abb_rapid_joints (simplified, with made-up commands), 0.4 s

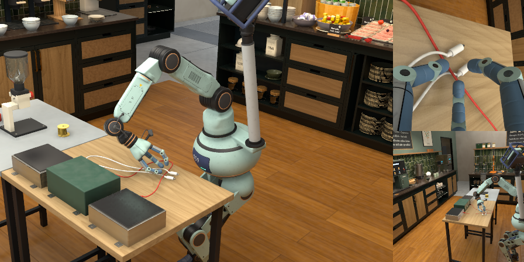R joints -10 36 91 -149 -83 94, 353 203 844, -63 44 -64, 30 90 32, 30, tips 0 -23 147, 19 11 147, -20 12 147. Torso joints 166. Base. Camera 1229 1795 1796, -50 -77 -40, -85 53 4
MoveAbsJ [-9.8,36.3,91.4,-148.7,-82.6,94.2], v10, fine, tool0;
g_MoveTo 29.7;
Set_thumb [0.0,-23.1,146.5];
Set_index [19.3,11.4,147.1];
Set_middle [-19.8,11.6,146.8];
Set_torso [166.4];
Set_base [0.0,0.0,0.0];

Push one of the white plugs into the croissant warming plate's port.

MoveAbsJ [-10.0,36.6,90.8,-150.0,-83.5,93.4], v20, fine, tool0;
g_MoveTo 29.9;
Set_thumb [0.0,-23.4,146.3];
Set_index [19.4,11.5,147.0];
Set_middle [-20.3,11.6,146.7];
Set_base [0.2,0.1,0.0];
